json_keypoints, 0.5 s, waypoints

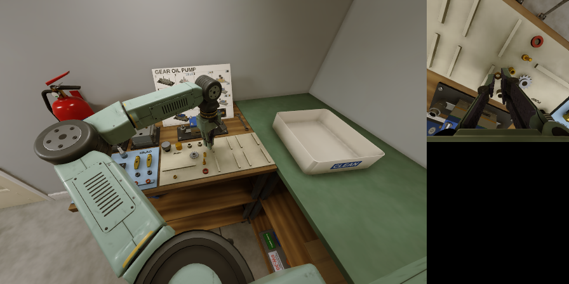R 667 -131 68, -1 0 -100, -44 90 0, 12. Camera 235 -23 511, 68 -20 -70, -28 -96 0
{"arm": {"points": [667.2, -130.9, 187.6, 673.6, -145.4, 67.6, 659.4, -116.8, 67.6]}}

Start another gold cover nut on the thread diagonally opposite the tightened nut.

{"arm": {"points": [694.2, -122.5, 208.3, 707.2, -126.0, 88.3, 680.8, -119.9, 88.3]}}
